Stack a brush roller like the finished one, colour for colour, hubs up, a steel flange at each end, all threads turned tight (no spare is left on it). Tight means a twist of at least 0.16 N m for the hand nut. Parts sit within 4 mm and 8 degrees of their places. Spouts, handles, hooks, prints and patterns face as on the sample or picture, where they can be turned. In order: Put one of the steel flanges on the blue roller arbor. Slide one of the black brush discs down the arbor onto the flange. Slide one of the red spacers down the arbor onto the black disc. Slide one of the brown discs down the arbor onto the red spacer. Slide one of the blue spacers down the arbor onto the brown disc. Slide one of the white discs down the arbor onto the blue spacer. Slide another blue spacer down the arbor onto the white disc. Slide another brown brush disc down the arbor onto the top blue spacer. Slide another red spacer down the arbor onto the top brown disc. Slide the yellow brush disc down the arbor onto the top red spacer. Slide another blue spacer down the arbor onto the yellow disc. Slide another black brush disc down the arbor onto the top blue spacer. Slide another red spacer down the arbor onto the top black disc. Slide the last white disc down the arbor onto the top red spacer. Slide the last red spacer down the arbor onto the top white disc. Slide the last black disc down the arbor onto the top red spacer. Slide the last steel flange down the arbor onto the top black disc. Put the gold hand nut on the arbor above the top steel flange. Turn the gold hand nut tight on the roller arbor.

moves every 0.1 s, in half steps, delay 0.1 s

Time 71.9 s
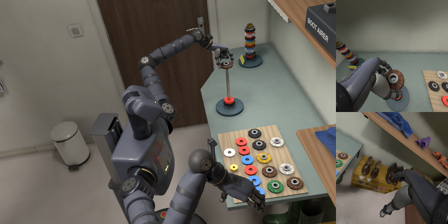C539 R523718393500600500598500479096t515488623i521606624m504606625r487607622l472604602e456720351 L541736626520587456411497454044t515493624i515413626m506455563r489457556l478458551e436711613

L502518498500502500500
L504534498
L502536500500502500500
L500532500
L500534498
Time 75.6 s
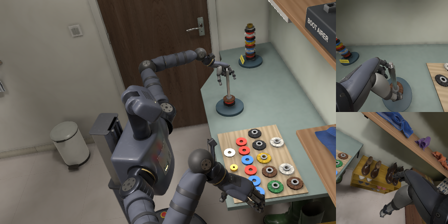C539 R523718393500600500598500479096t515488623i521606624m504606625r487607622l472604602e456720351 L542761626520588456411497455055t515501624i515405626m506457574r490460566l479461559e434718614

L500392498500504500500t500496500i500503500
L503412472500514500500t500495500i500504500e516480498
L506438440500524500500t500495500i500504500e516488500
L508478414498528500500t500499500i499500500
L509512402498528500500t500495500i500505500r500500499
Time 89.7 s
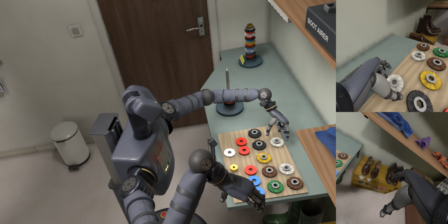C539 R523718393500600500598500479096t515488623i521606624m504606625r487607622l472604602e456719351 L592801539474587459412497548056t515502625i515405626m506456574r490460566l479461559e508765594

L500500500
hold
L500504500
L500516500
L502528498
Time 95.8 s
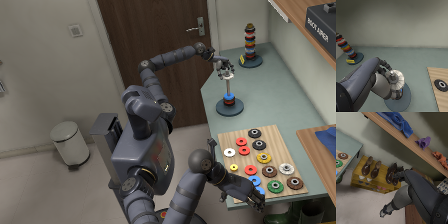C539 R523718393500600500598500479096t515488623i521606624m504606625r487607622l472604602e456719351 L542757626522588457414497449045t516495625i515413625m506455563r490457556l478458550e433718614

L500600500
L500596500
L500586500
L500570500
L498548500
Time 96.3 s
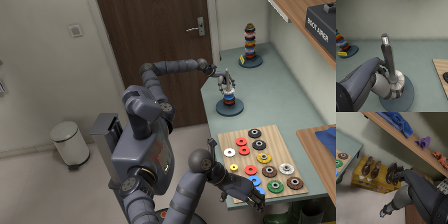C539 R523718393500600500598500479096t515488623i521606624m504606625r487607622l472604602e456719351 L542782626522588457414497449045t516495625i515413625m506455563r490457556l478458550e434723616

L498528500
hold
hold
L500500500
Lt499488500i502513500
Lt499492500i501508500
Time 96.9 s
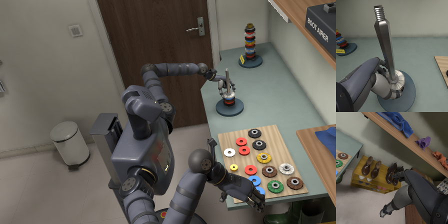C539 R523718393500600500598500479096t515488623i521606624m504606625r487607622l472604602e456719351 L542787626522588457414497449045t516495625i515413625m506455563r490457556l478458550e435725616

L500498500t500498500i500502500
L500496500t501501500i499499500
Lt501502500i500498500
Lt501503500i500497500
Lt500505500i500493500m500500501r500500501l500501501
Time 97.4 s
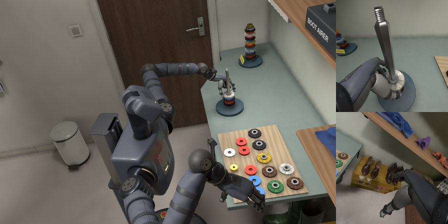C539 R523718393500600500598500479096t515488623i521606624m504606625r487607622l472604602e456719351 L542787626522588457414497449048t516497625i515412625m506455563r490457556l478458550e435725616

Lm500501505r500503503l500502503
Lt499502500m500502507r500502506l501503504
L500482500m500501507r500501504l500501504
L500456500m500500506r500500503l501500503
L498428500r500500502l501500502
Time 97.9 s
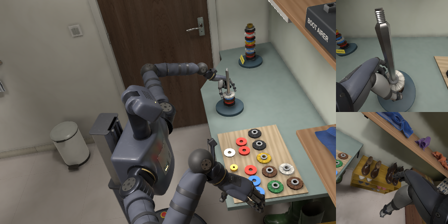C539 R523718393500600500598500479096t515488623i521606624m504606625r487607622l472604602e456720351 L542785627522588457414497449055t515501625i515405625m506457570r490459561l478461555e435724616

L498404500r500500502l501500502e489474491
L498392500m500500501r500500502e493472491
L500390500r500500502l500500502e497478494
L500392500r500500502e502482496
L500392500l500500502e506480497
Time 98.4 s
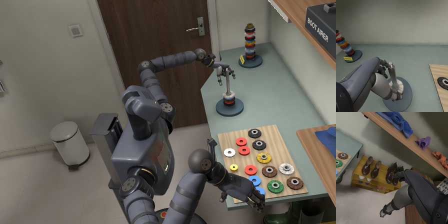C539 R523718393500600500598500479096t515488623i521606624m504606625r487607622l472604602e456720351 L542761627522588458414497449055t515501625i515405625m506457574r490459564l479460558e433718614

L501394492498506500500r500501501e516484500
L502400480498514500500t500499500i501502500r500501501e522488502
L505434450500522500500t500496500i501506500l500501500
L508478416500526500500
L510510396500526498500t500496500i500504500
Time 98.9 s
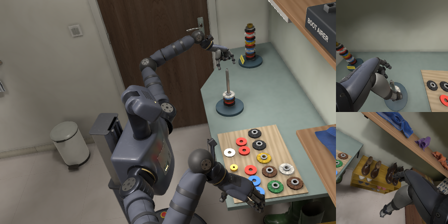C539 R523718393500600500598500479096t515488623i521606624m504606625r487607622l472604602e456719351 L542735621518588456410497457053t515500625i515407625m506457574r490460566l478461559e436714614

L508526396498524498500t500499500i500503500
L508536398498524500500t500495500i500507500m500500499r500499499l501499499
L509544402500522500500t500501500i500501500m500500501r500499500l501500500
L509548404500522500500t500499500
L507550404498524500500m500500501r500500501l500500501
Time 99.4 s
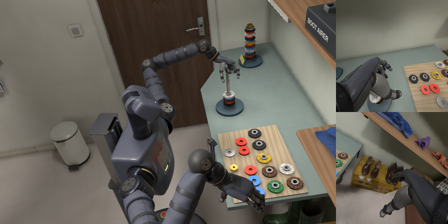C539 R523718393500600500598500479096t515488623i521606624m504606625r487607622l472604602e456719351 L544742594508588453402497478044t515495625i515415625m506457574r490459565l479461559e438717615

L507550404498524500500
L509550404500522500500
L509550404500522500500
L509550402500524500500
L507550404500524500500
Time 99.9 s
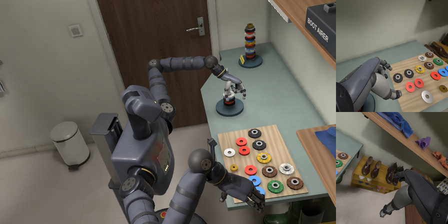C539 R523718393500600500598500479096t515488623i521606624m504606625r487607622l472604602e456719351 L546756568497588452400497500045t515495625i515412625m506457575r490459566l479461560e447720617

L507550404500522500500
L507548404498522500500
L509550404500524500500
L509550404500524500500
L509550404500522500500
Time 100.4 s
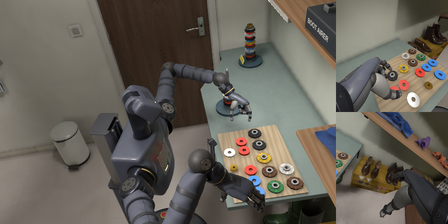C539 R523718393500600500598500479096t515488623i521606624m504606625r487607622l472604602e456719351 L547769542487588454402497522045t515495625i515412625m506457575r490459566l479461560e466730618

L507550402500522500500
L507548402500522498500
L507548404498524498500
L507550404500524500500
L507552402500522500500
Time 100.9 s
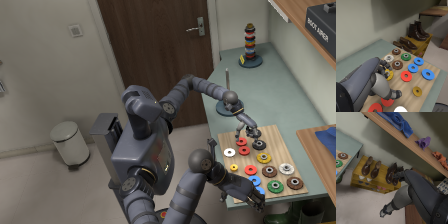C539 R523718393500600500598500479096t515488623i521606624m504606625r487607622l472604602e456719351 L549783516477587457410497543045t515495625i515412625m506457575r490459566l479461560e489750611

L509548402500522500500
L507548404500522500500
L507548406500522498500
L506542420500518498500
L504530440500514500500
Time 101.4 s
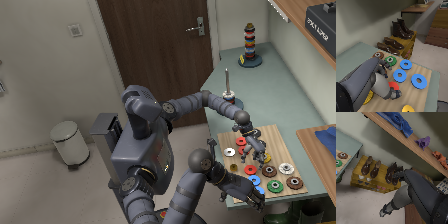C539 R523718393500600500598500479096t515488623i521606624m504606625r487607622l472604602e456719351 L550796490468587464421496561045t515495625i515412625m506457575r490459566l479461560e508768592

L501516466500508500500
L501506488
hold
hold
L500518502
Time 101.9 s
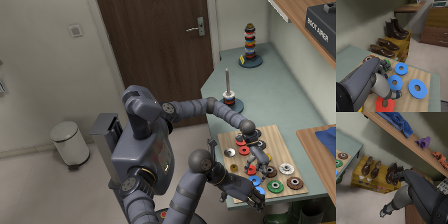C539 R523718393500600500598500479096t515488623i521606624m504606625r487607622l472604602e456719351 L551801482466588466425496566045t515495625i515412625m506457575r490459566l479461560e513772584

L500536500498500500500
L498540500
L500534502t500497500i500505500
L500520500t500496500i500506500
L500508500
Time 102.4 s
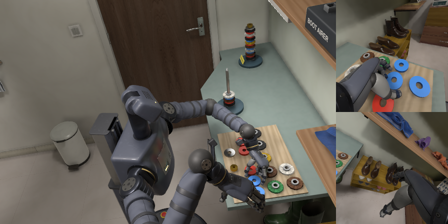C539 R523718393500600500598500479096t515488623i521606624m504606625r487607622l472604602e456719351 L551808482466587465425497566044t515495625i515413625m506457575r490459566l479461560e511775585

Lt500497500i500505500
Lt500497500i500505500
Lt500497500i500505500
Lt500497500i500505500
Lt500498500i500503500m500500499r500500499
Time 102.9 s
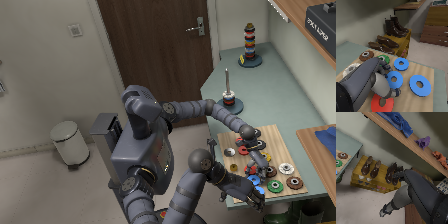C539 R523718393500600500598500479096t515488623i521606624m504606625r487607622l472604602e456719351 L551809482466587465425497566036t515490625i515422625m506457575r490459566l479461560e510776585

Lt500493499i500507499m500500497r500500498l500500498
Lt501488499i501511499r500500497
Lm500500497r500500497l501500497
Lt500487499i501513498m500500497r500500497
Lm500500497r500500497l501499497
L498496500t501486499i501513498m500500497r500500497
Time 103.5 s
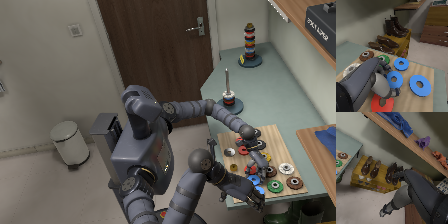C539 R523718393500600500598500479096t515488623i521606624m504606625r487607622l472604602e456719351 L551809482466587465425497566034t515489624i515423625m506456570r490460562l479461556e510776585

L498482500m500500497r500500497l500500498
L500464502m500500497r500500497l500500498
L499440514500498500500
L497424532500494500500m500500497r499499498l500499498e499458528
L496428560500488500500
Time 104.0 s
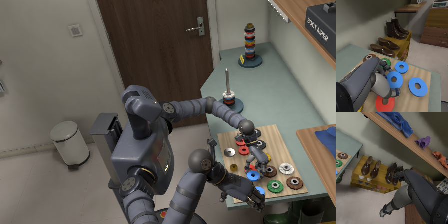C539 R523718393500600500598500479096t515488623i521606624m504606625r487607622l472604602e456719351 L551802483466587465425497566034t515489624i515423625m506456566r491460558l479460553e511773586

L494442584500482500500
L491450594500480500500m500499499r500499499l500499499
L491452596500480500500
L493452596500480500500
L493452596500480502500t500486499m500499499r500499499
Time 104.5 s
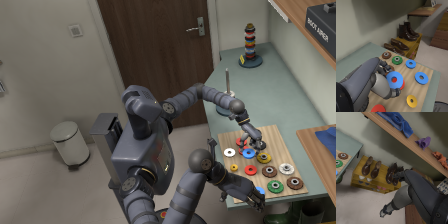C539 R523718393500600500598500479096t515488623i521606624m504606625r487607622l472604602e456719351 L549784506474588459414498551034t515489624i515423625m506456563r490458557l478458551e499759603

L493452596500480502500
L493452596500480500500
L493454596502480500500
L493452596500480500500
L493452596500480500500e414428516
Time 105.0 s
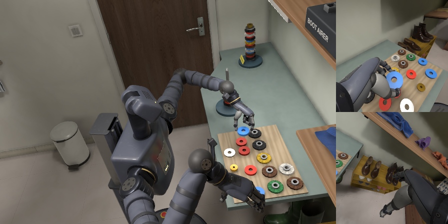C539 R523718393500600500598500479096t515488623i521606624m504606625r487607622l472604602e456719351 L548772532482588455406498534035t515489624i515423625m506455562r490458556l478458551e478740616

L493452596500480502500
L493452596500480502500
L493454598500480500500
L493454596500480500500
L493452596500480500500
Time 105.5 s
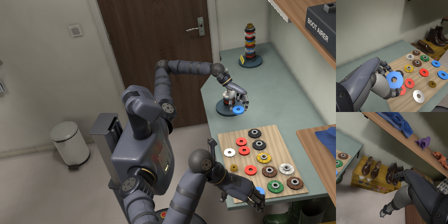C539 R523718393500600500598500479096t515488623i521606624m504606625r487607622l472604602e456719351 L546759558491587452401498515035t514489624i515423625m506455562r490458556l478458551e456723618

L493452596502478500500
L493452596502478500500
L493452594500480500500
L493454594500480502500
L493454596500480502500
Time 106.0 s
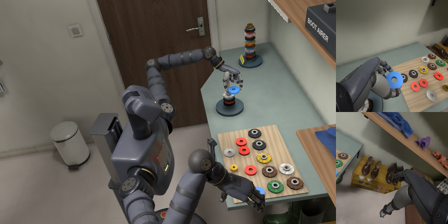C539 R523718393500600500598500479096t515488623i521606624m504606625r487607622l472604602e456719351 L545746584500587451400498495035t514489624i515423625m506455562r490458556l478458551e443718616

L493456596500480500500
L493462598502480500500
L492470602502478500500
L492482602500478500500
L493490598500480500500
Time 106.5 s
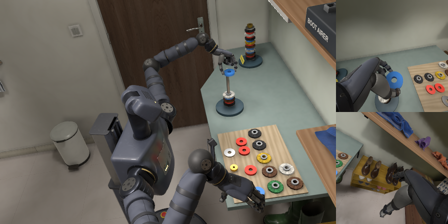C539 R523718393500600500598500479096t515488623i521606624m504606625r487607622l472604602e456719351 L543736611509587452403497476035t514489624i515423625m506455562r490458556l478458551e440717615

L494498580500484500500
L497502556502488500500
L499502530
hold
hold
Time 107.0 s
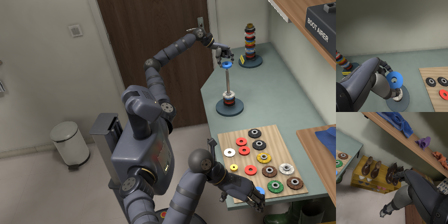C539 R523718393500600500598500479096t515488623i521606624m504606625r487607622l472604602e456719351 L543735627515587454406497465035t514489624i515423625m506455562r490458556l478458551e441717616

hold
L500516500
L500534500
L500538498
L500534500
L498532500
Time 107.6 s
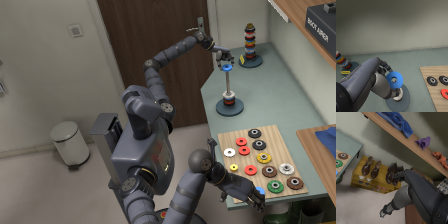C539 R523718393500600500598500479096t515488623i521606624m504606625r487607622l472604602e456719351 L543741627515588454406497465035t514489624i515423625m506455562r490458556l478458551e440719616

L498540500t502486499e494502499
L500562498e490506499
L500586498e490514501
L500602500e494520503
L500606500e498520504
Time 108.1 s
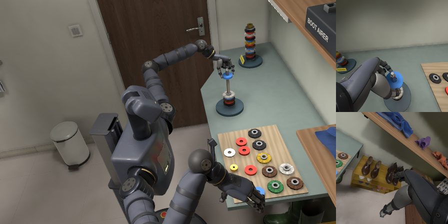C539 R523718393500600500598500479096t515488623i521606624m504606625r487607622l472604602e456720351 L543756626514588454406497466035t515489625i515423625m506455562r490458556l478458551e437721616

L500600500
L500586500
L500560500
L500536500
L498516500
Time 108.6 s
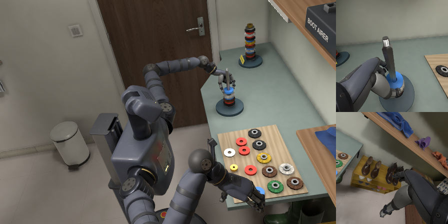C539 R523718393500600500598500479096t515488623i521606624m504606625r487607622l472604602e456720351 L543780627515587454406497466035t515489625i515423625m506455562r490458556l478458551e438726617

L498504500
hold
hold
L498498498t500493499i501507499
Lt499500500i500501500
L498498498t500502500i500499500
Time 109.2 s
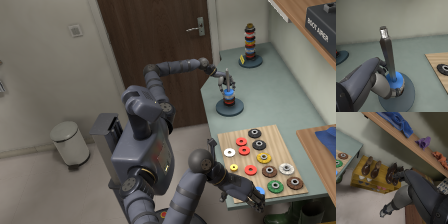C539 R523718393500600500598500479096t515488623i521606624m504606625r487607622l472604602e456720351 L543782627515588454406497465035t515489624i515423625m506455562r490458556l478458551e438726617

L498498500t501503500i500498500
Lt501504500i500497500
Lt500506500i500491500m500501503r500501502l500501501
Lt500499500i500496500m500501506r500503503l500502504
L500484500t500505500i500491500r500502506l500501503
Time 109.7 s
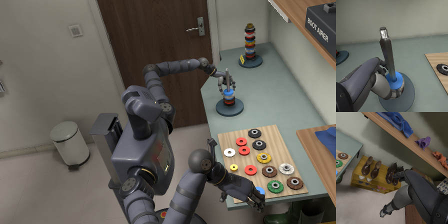C539 R523718393500600500598500479096t515488623i521606624m504606625r487607622l472604602e456720351 L542782626514588454406497465042t515494624i515417625m506455563r490458556l478459551e438726617

L500460500t500507500i500490500m500500506l501501505
L500430500i500491500m500500506r500500503l501501504
L498406500m500501505r500500502l501501504
L498394500r500500502l500500502
L500392500r500500502l500500502
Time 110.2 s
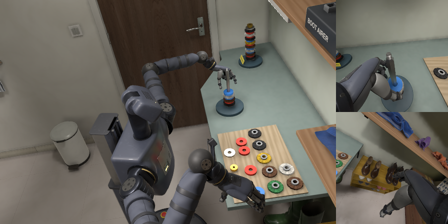C539 R523718393500600500598500479096t515488623i521606624m504606625r487607622l472604602e456720351 L542768627515588454406497465056t515501624i515405625m506456573r490460563l479461558e437723616

L500392502m500500501r500500502l500500501
L500392500r500500502
L506406482498508500500
L512426455498518500500e526486500
L519460427500522500500
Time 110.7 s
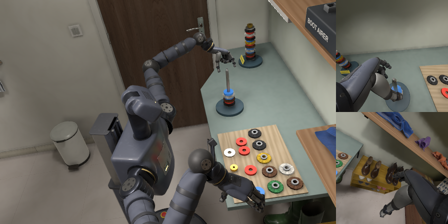C539 R523718393500600500598500479096t515488623i521606624m504606625r487607622l472604602e456720351 L542740625514588454406497467056t515501624i515405625m506457574r490460566l479461560e440719616

L523496408500524500500
L524522400500522500500
L524534400498520500500
L521544404498520500500
L523550406500520500500
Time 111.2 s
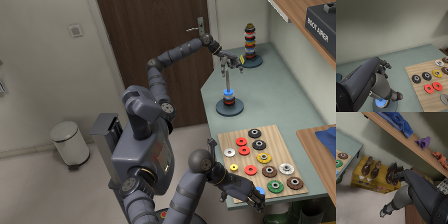C539 R523718393500600500598500479096t515488623i521606624m504606625r487607622l472604602e456720351 L548739602504588452401497487056t515501624i515405625m506457574r490460566l479461560e445719617

L523552408500518500500
L523554408498518500500
L521552408498520500500
L521552408500520500500
L523552408500520498500
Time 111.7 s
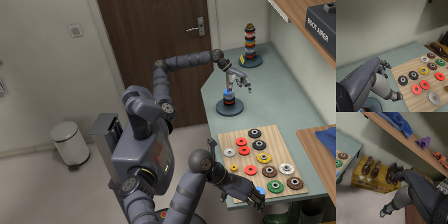C539 R523718393500600500598500479096t515488623i521606624m504606625r487607622l472604602e456720351 L553753576494587452400497505056t515501624i515405625m506457574r490460566l479461560e454723618

L523552408500520498500
L521552408500520500500
L521552408500518500500
L523552408500518500500
L523554408500520500500
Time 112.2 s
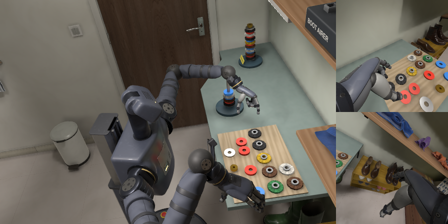C539 R523718393500600500598500479096t515488623i521606624m504606625r487607622l472604602e456720351 L558767551486588454403497524056t515501624i515405625m506457574r490460566l479461560e472734618

L521552408500520500500
L521552408498520500500
L521552408498520498500
L521552408500520498500
L521552408500518500500
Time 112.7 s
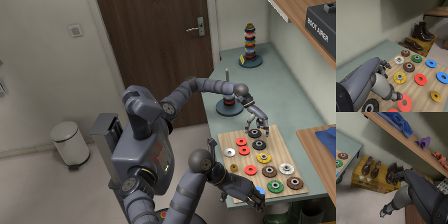C539 R523718393500600500598500479096t515488623i521606624m504606625r487607622l472604602e456720351 L564782526477587457409497542056t515501624i515405625m506457574r490460566l479461560e492753609

L523552408500518500500
L521552408500520498500e560544435
L521552410500520498500e557538431
L518544421500516500500
L514534441500512500500
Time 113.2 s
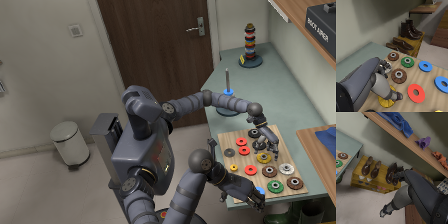C539 R523718393500600500598500479096t515488623i521606624m504606625r487607622l472604602e456720351 L569796502470587462419497558056t515501624i515405625m506457574r490460566l479461560e510767591

L507520467
L501508488
L500500498
hold
hold
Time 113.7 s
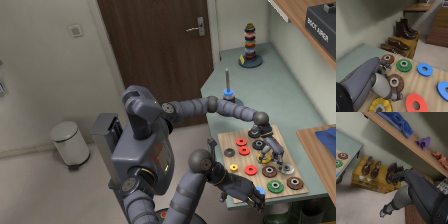C539 R523718393500600500598500479096t515488623i521606624m504606625r487607622l472604602e456720351 L571801493468587464422497562056t515501624i515405625m506457574r490460566l479461560e514770584

L500512500
L498530502500502500500
L498540502
L500536500
L500526500t500495500i500504500
